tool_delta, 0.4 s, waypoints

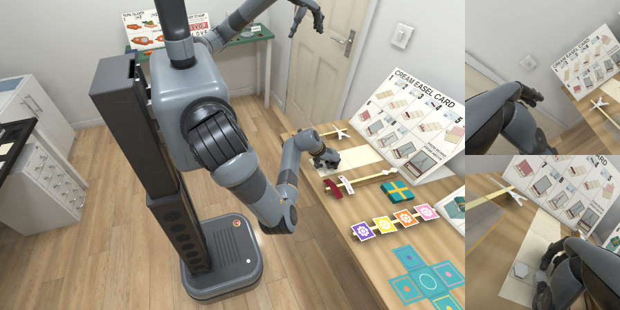R 338 779 653, 3 100 1, 100 -3 8, 8, tips 17 29 107, 25 62 109, 6 44 75, -13 40 66. L 256 332 955, 0 100 0, -96 0 -26, 96, tips 17 13 122, 29 -106 123, 6 -107 125, -18 -107 121. Base. Camera 778, -6 72 69, 100 8 0

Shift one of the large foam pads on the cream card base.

R500500501500500500495t501502499i500495498m500500497r500500497 L500500500
